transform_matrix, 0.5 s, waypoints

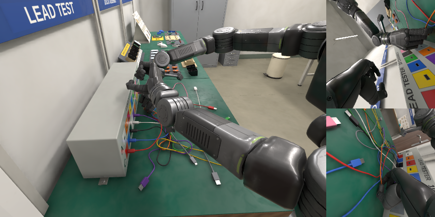R 619 -286 2, 41 0 -91, 1 100 0, 0, tips 20 47 100, 18 55 111, 6 45 65, -10 42 58, -22 41 53. L 656 -186 207, 89 -46 2, 45 86 -22, 10, tips 18 -29 106, 17 -65 108, 6 -43 74, -10 -41 66, -22 -39 60. Base. Camera 572 330 431, -3 -83 -56, -100 5 -2
right matrix: -0.913 0.012 0.409 0.619 0.012 1.000 -0.003 -0.286 -0.409 0.002 -0.913 0.002; gripper: 0.000; thumb: 0.020 0.047 0.100; index: 0.018 0.055 0.111; middle: 0.006 0.045 0.065; ring: -0.010 0.042 0.058; little: -0.022 0.041 0.053
left matrix: -0.088 0.453 0.887 0.656 -0.205 0.864 -0.461 -0.186 -0.975 -0.222 0.017 0.207; gripper: 0.010; thumb: 0.018 -0.029 0.106; index: 0.017 -0.065 0.108; middle: 0.006 -0.043 0.074; ring: -0.010 -0.041 0.066; little: -0.022 -0.039 0.060
base: 0.000 0.000 0.000

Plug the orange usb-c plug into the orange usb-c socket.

right matrix: -0.911 0.008 0.413 0.619 0.007 1.000 -0.004 -0.288 -0.413 -0.001 -0.911 -0.004; gripper: 0.009; thumb: 0.017 0.029 0.109; index: 0.017 0.064 0.108; middle: 0.006 0.043 0.071; ring: -0.010 0.040 0.065; little: -0.022 0.040 0.058
left matrix: -0.095 0.448 0.889 0.656 -0.203 0.865 -0.458 -0.186 -0.975 -0.224 0.009 0.207; gripper: 0.009; thumb: 0.018 -0.029 0.107; index: 0.017 -0.064 0.107; little: -0.021 -0.039 0.060
base: 0.000 0.000 -0.001
